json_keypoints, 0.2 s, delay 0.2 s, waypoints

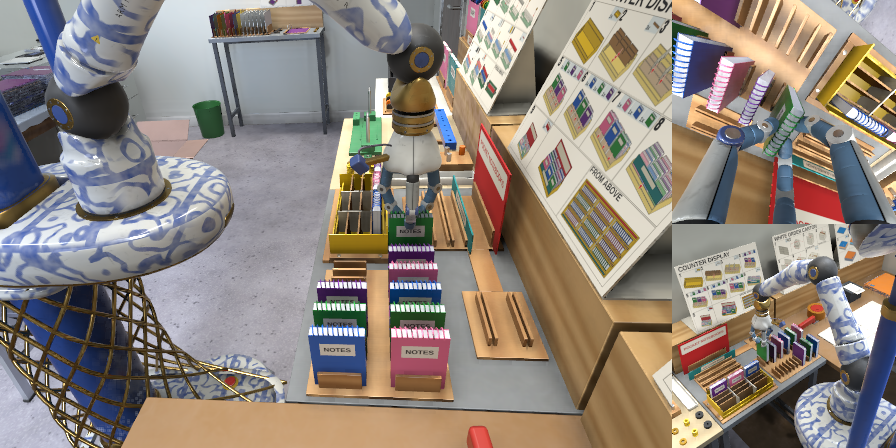R 560 -38 133, 0 0 -100, 3 100 0, 19, tips 0 -15 148, 16 11 148, -16 11 147. Base. Camera 498 -624 507, -9 83 -55, 100 6 -6
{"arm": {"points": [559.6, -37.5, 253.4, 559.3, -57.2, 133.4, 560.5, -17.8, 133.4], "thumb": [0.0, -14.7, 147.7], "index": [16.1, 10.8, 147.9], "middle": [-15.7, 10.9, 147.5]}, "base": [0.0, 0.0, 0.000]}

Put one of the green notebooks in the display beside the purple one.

{"arm": {"points": [557.8, -27.6, 341.7, 557.4, -40.2, 221.7, 558.1, -14.9, 221.7], "thumb": [0.0, 1.4, 139.2], "index": [11.2, -0.2, 144.0], "middle": [-10.6, -0.4, 143.6]}, "base": [0.2, -0.4, 0.000]}
